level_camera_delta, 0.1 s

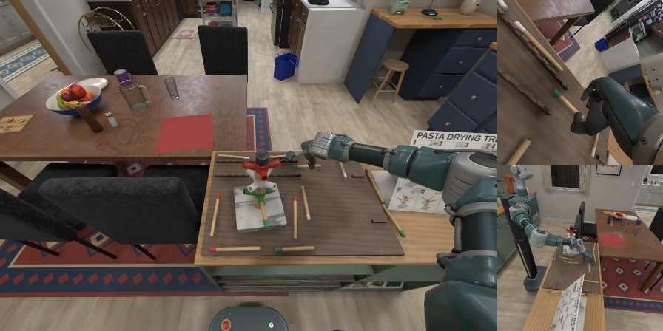R 247 596 517, 25 97 2, -12 1 99, 15, tips 17 26 106, 17 69 107, 6 44 74, -10 40 66, -21 39 59. Base. Head 0 50. Camera 665, 0 77 64, 100 0 0

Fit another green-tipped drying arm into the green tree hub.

R504502504501502492504t499495500i500499500m500500500r500500499l500500500 B500500500 E499500
